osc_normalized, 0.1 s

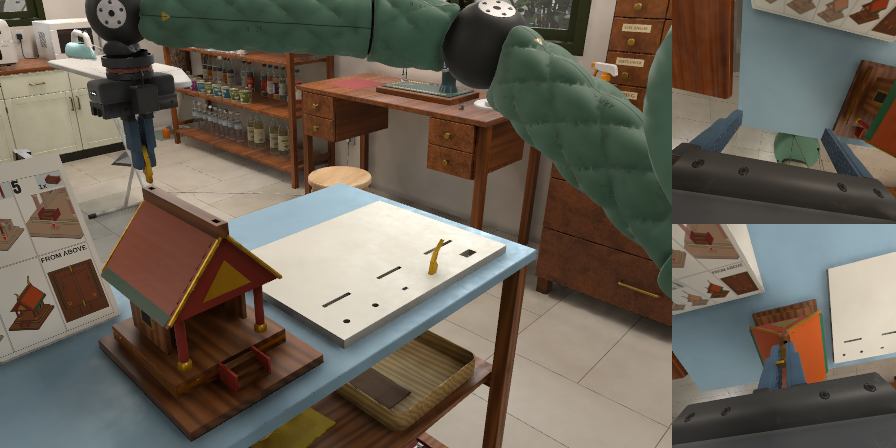R 890 -9 292, -1 0 -100, 4 -100 0, 7. L 756 326 277, 0 0 -100, 0 -100 0, 110. Camera 89 321 548, 68 -61 -41, -67 -74 -1

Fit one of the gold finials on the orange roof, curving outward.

[-0.001, -0.006, 0.001, 0.000, 0.000, 0.000, 1.00, 0.000, 0.000, 0.000, 0.000, 0.000, 0.000, -1.00]
